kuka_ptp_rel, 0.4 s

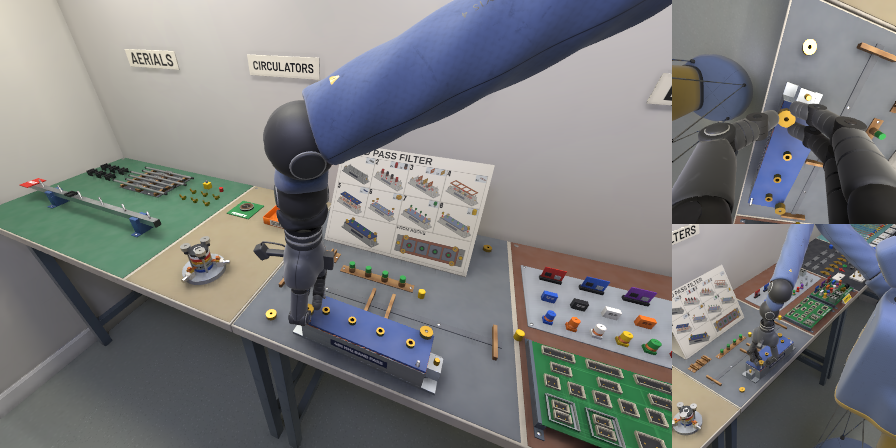R joints 126 -1 -108 120 -55 19 -156, 490 206 107, 4 4 -100, 99 15 4, 12, tips 0 -18 176, 15 16 177, -15 16 177. Torso joints 595. Camera 140 27 577, 78 27 -57, 32 -95 0

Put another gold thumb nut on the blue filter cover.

PTP_REL {A1 -0.57, A2 -0.43, A3 -0.50, A4 -0.12, A5 -0.11, A6 -0.12, A7 -0.10}
GRIP(0.0)
